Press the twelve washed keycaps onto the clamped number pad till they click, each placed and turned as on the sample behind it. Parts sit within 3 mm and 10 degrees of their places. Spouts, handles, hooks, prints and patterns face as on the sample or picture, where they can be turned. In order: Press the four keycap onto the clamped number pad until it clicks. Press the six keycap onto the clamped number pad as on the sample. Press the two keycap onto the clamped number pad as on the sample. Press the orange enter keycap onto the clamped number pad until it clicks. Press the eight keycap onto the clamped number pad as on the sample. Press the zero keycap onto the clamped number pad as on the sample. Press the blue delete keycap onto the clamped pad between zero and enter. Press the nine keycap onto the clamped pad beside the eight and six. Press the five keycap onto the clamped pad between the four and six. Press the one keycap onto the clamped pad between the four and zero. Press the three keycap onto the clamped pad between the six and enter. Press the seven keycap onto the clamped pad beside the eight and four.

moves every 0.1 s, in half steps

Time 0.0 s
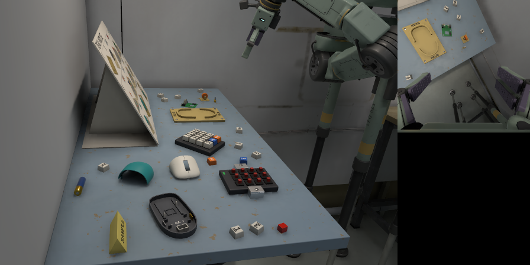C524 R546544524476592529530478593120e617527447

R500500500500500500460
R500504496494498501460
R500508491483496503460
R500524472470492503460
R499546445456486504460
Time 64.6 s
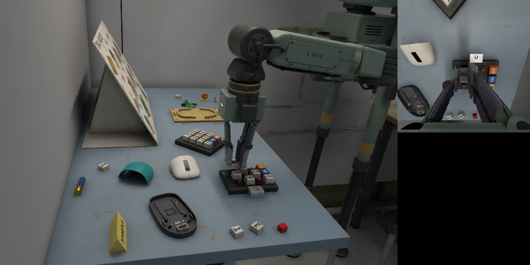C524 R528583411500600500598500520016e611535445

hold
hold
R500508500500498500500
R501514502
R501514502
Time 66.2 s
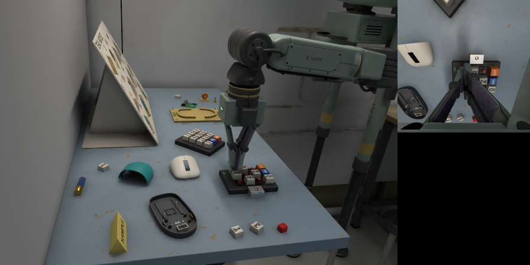C524 R528585411500600500598500521000e611536445

hold
hold
R500506500
R500512500
R500516500
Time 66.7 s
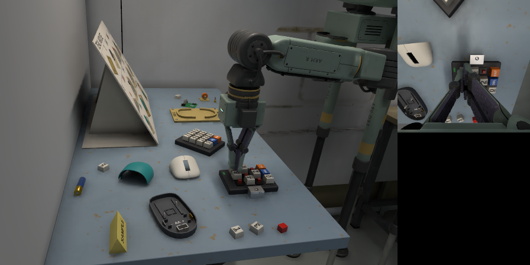C524 R528586411500600500598500521000e611537444

R500518500
R500526500
R500532500
R500532500
hold
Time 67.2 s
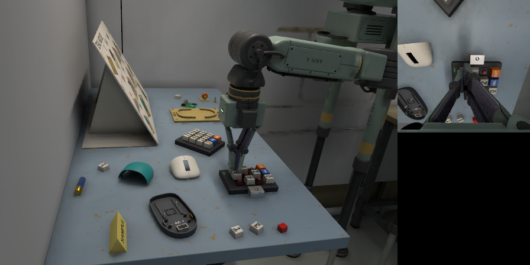C524 R528587411499600499598501521000e611537444

hold
R500508500
R500484500503500498524
R500466500
R501454502
R500464500
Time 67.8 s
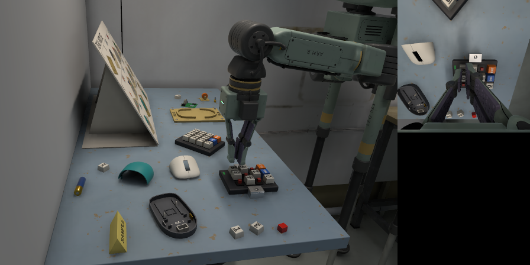C524 R528581411500600500598500521011e610534445

R499478498
R500488500
hold
hold
hold
B501502500
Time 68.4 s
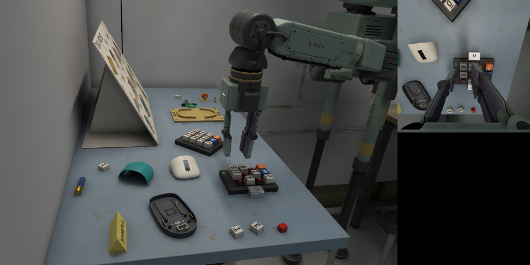C524 R528578411500600500598500521030e610532446

B503506500
B506512500
B509519500
B512526500
B515531500
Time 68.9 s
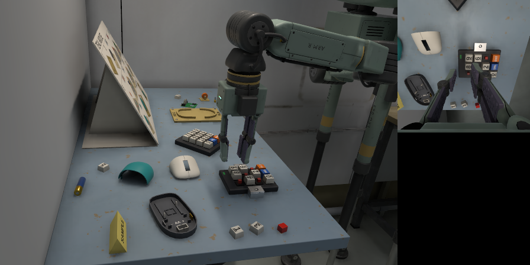C524 R525578403500600500598500521030e607532437

B517535500
B518538500
B519540500
B519541500
B519541500
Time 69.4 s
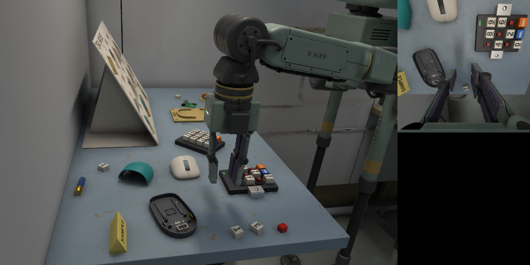C524 R518578381500600500598500521030e600532416

B519539500
B518537500
R498500501 B516533500
B514529500
B511523500
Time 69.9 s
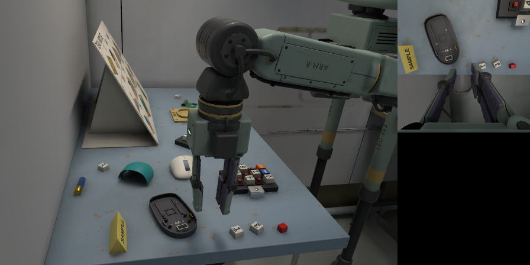C524 R512578361500600501598500521030e593533396

B508518500
B505512500
hold
hold
hold
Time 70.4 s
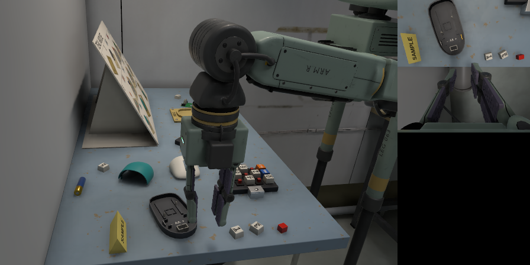C524 R510578355500600500598500521030e592533390

R495500507489502509500 B500501500
R486502520478506517500
R462502547468516525500
R435502576465526527500
R414504599470536524500
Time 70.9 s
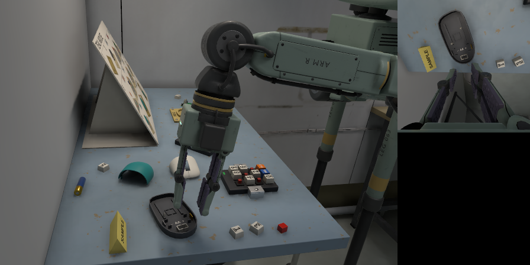C524 R502578365483597480598519508030e601532390

R401504606481540515500
R393504611490542506500
R389504613494542501500
R392506609499540494500
R394508606503540489500
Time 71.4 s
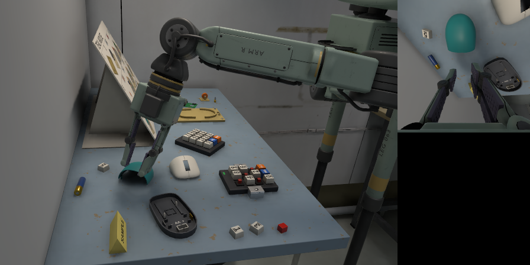C524 R474579394470593480592523469030e581531392

R400516595511536475500
R414526576516530463500
R441536549518520462500
R467540528517512465500
R489530509511504478500
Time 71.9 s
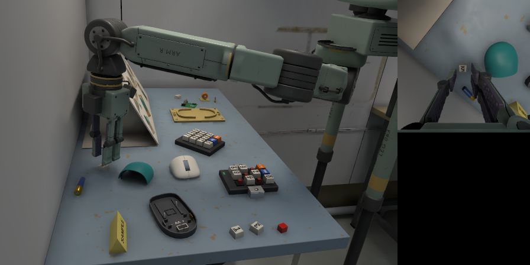C524 R455587412496600498586502449030e547536407

R497518502
hold
R502500499500500500500
R500500500
hold
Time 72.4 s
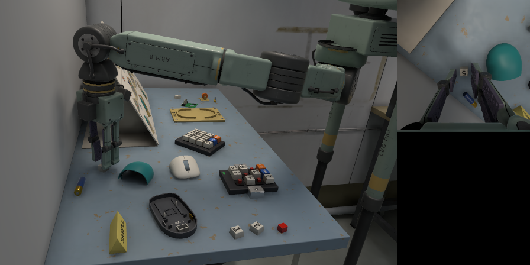C524 R455589413500600500586500449030e545537409

hold
R499506498500498500500
R499514498500496500500
R500514500500496500500
hold
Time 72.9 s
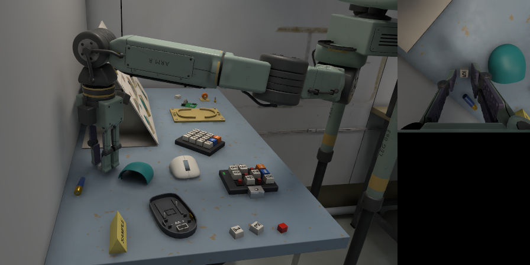C524 R455591413500600500587500451030e544538409

hold
R499500498500500500478
hold
hold
hold
hold
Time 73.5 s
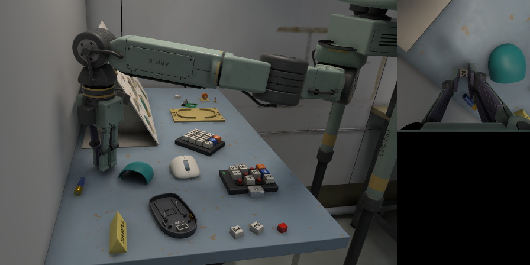C524 R455591412500600500587500451017e544538409

hold
hold
hold
R500498500
R501486502
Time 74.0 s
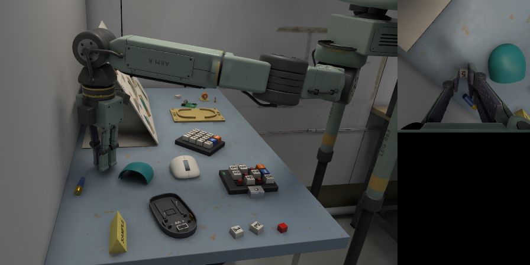C524 R455591412500600500587500451016e544538409

R503470501499500503500
R507454501496502509500
R515448498493504516500
R538462499488510523500
R565480498483518530500
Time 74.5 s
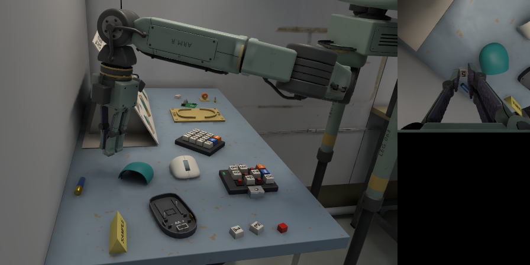C524 R459581412489599494585507447016e554532403

R595490497479526528500e642492434
R628496495475536521500
R647502493475542509500
R654502492481544495500
R655502491483544482500
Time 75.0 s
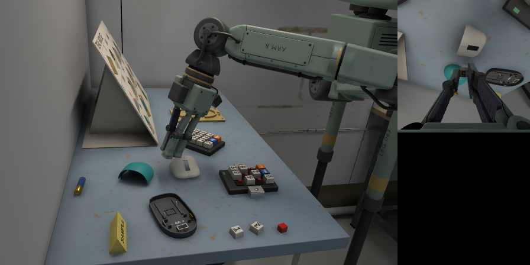C524 R496580410469593481558503419016e596530390

R657502490486546476500
R650504489497544470500
R640508488508542461500
R610512488517534461500
R573514491523524467500
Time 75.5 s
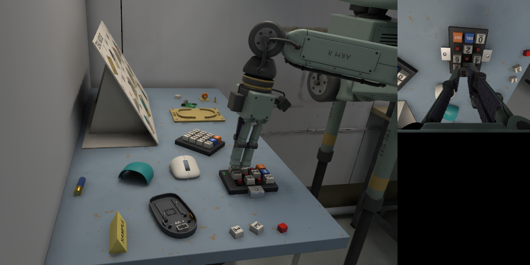C524 R531582407490599492525495403016e624532392

R538512495520514475500
R511508496512506484500
R502506499
hold
hold
hold
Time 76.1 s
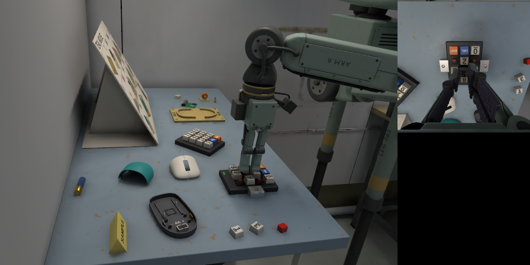C524 R534583407500600499520500402016e623533392

R501506497
R503512496
R501512497
R500510500500500500510
R500506500500500500505
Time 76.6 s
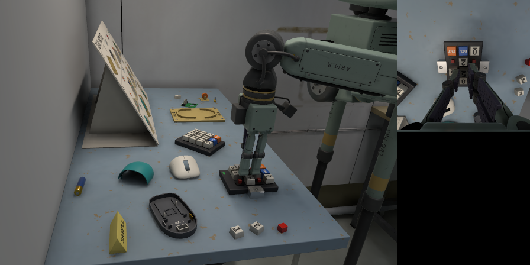C524 R534586406500600500521500402017e623534392

hold
hold
hold
R500498500
R500496500500500500479
R500496500
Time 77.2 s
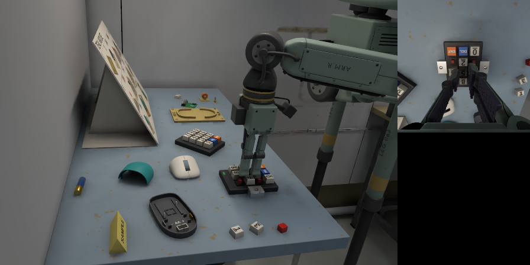C524 R534585406500600500521500402015e623534392

hold
hold
hold
hold
hold
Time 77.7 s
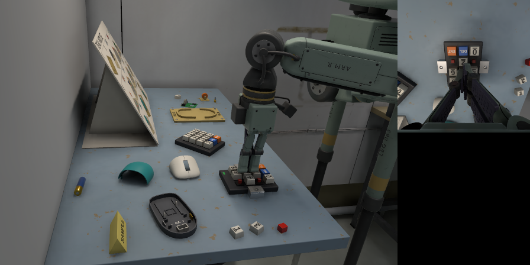C524 R534585406500600500521500402000e623534392

R501506502
R501512502
R500514500
R499516498
R499524498
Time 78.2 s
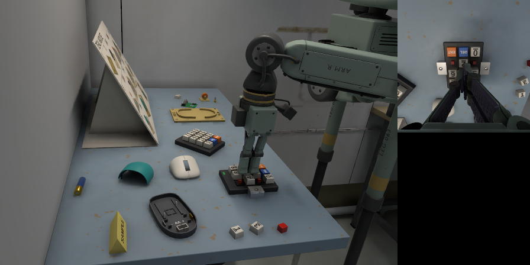C524 R535587406500600499521500402000e623535391

R499530498
hold
R500530500
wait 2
R500506500500500500500
R501484497497500504524
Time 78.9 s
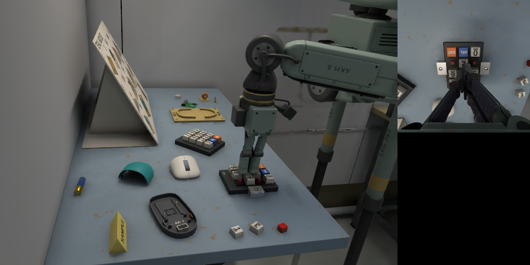C524 R535587406499600499521499402000e623535391

R499468487487498514500
R497462470476494523500
R489476440474488524500
R480488408478482522500
R475496386486478515500
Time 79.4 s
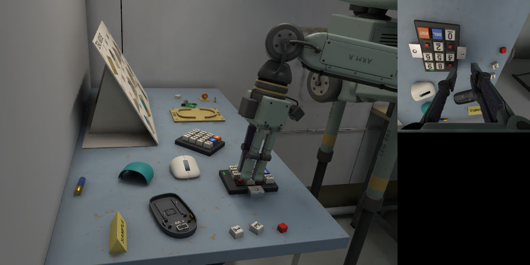C524 R532580391483596479532486406030e631534394

R472500378497478506500
R473512382509480495500
R476526401520482486500
R481536430529488482500
R487540461530494481500
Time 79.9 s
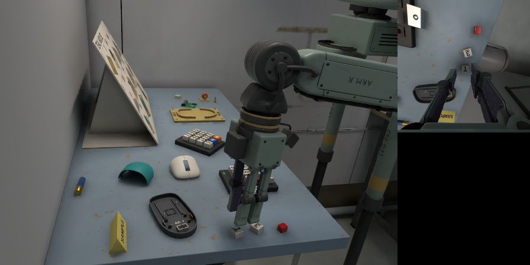C524 R525586366494600493545496411030e618537390

R494530485522498485500
R498518497509498492500
R500506500
R500502500499500498500
hold
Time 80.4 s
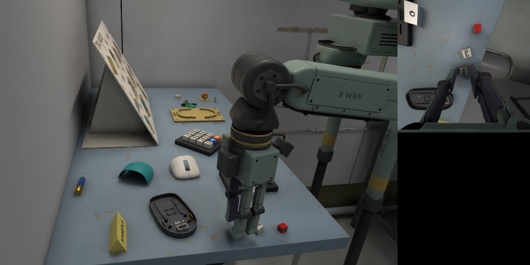C524 R525589365500600500546500411030e612539389

hold
R500508500501498502500
R502514499501496502500
R502512499
R501506502500498500478
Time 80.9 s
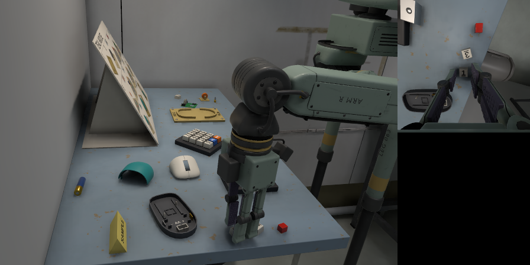C524 R525591364500600500548500412030e612540388

hold
R500502500
hold
hold
hold
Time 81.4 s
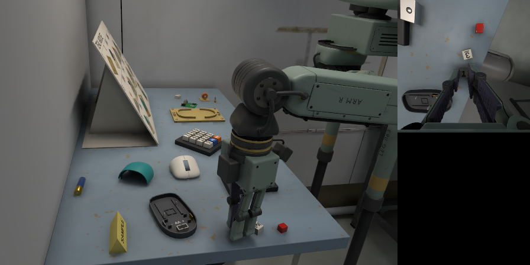C524 R525591365500600500548500412016e612540388

R500498500
R500486500
R500470500498500501500
R501456502493498504500
R504450507487492510500
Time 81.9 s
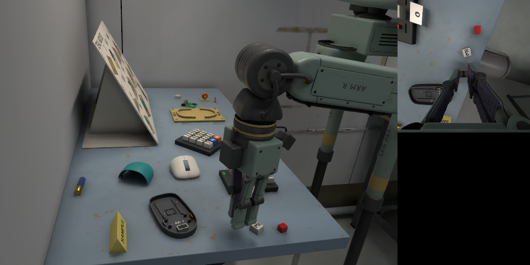C524 R525584365497600496549498413016e613537389

R508460518477474520500
R513478527470452528500
R517490539478428535500
R518498545491414537500
R518500545505410534500
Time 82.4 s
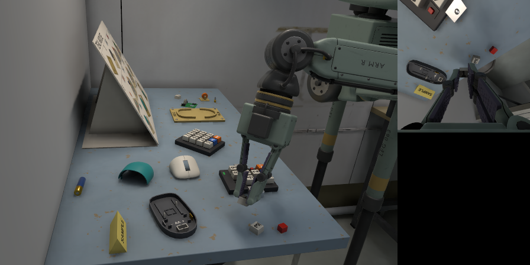C524 R529580374480594472589505455016e630532394

R518502545517410530500
R518502545523406528500
R518500545523406528500
R518500545522406527500e516498507
R518500545522406527500e516498507
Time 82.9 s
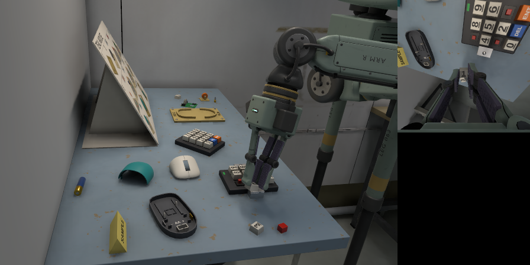C524 R535580386480594472586531540016e636531397

R518500545524408526500
R518500545524408526500
R517502543524408523500
R516502541526408518500
R515504540533408506500
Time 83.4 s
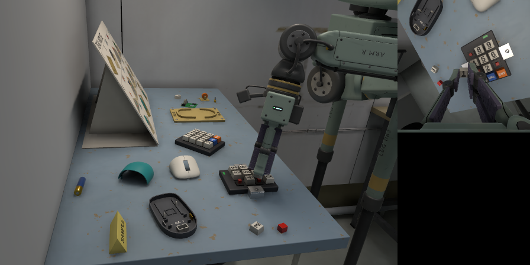C524 R539580397482595476526528592016e640529399

R512508534538418495500
R507514524538440486500
R502514512531464482500
R502510503518482487500
R500506500508494493500
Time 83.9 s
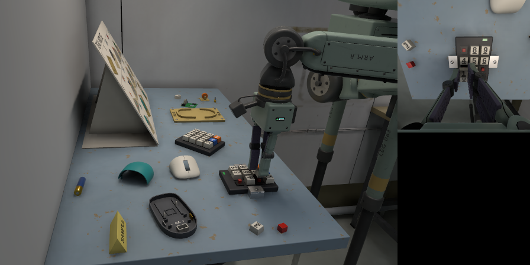C524 R541583402500600500479500598016e632526397

R498504501502500499500
R500502500
hold
hold
R498506501
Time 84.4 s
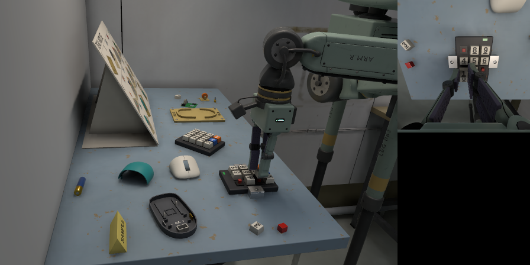C524 R541583402500600500480500598016e631526396

R497510499
R499512498
R500510500500500500510
R501506502500500500505
R500502500
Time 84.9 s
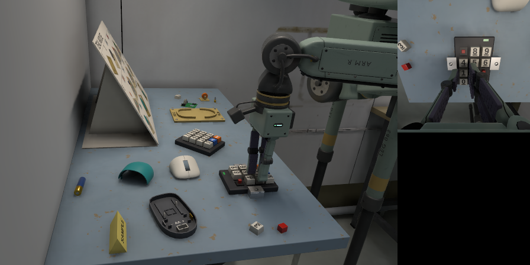C524 R541586402500600500480500598021e631527396

hold
hold
R500496500
R500494500500500500479
hold
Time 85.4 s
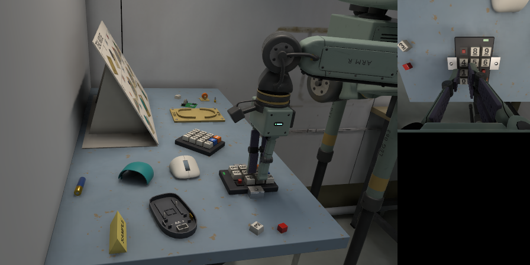C524 R541585402500600500480500598015e631527396

hold
hold
hold
hold
hold
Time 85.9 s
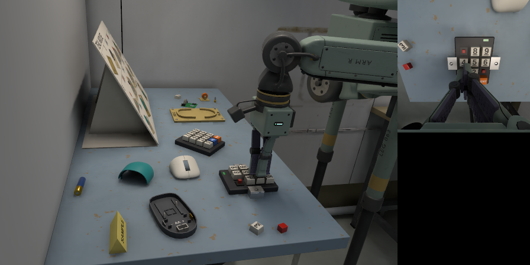C524 R541585402500600500480500598000e631527396

R500504500
R500510500
R500514500
R500514500
R500520500
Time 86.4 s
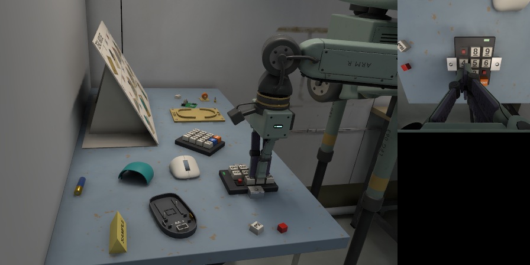C524 R541586402500600500480500598000e631527396

R500524500
R500524500
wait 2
R500504500498500501500
R501484497494498506524
R497468483485490513500
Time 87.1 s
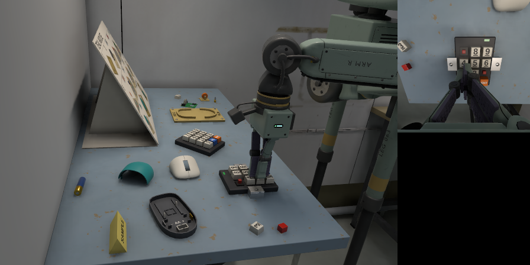C524 R541586402498600498479502598000e632527397

R496464464477480520500
R489476424481462520500
R482490386491446517500
R479508377500442509500
R480522383510446501500
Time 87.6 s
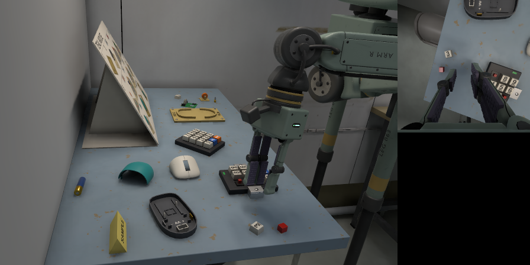C524 R537581380489598483444508583030e634525398

R484534419521462493500
R490540453528480484500
R494532481520492486500
R497518495510498494500
R500506500503500498500
